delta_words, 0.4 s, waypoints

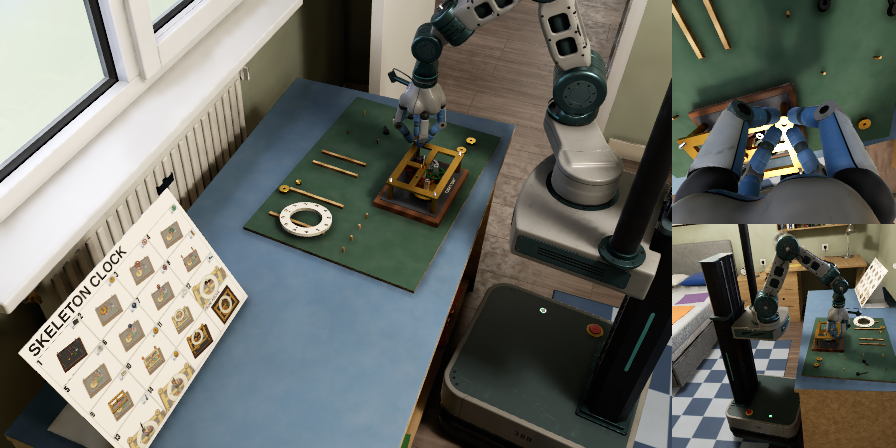R 206 1035 1383, 0 100 -1, 100 0 3, 18, tips 0 -19 157, 20 0 157, 0 18 157, -17 0 157. Base. Camera 1139, 0 70 72, 100 0 0

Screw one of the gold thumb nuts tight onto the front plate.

R up 8 away 2 ccw 3 close 14t500499500i501500500m500501500r499500500 B500500500
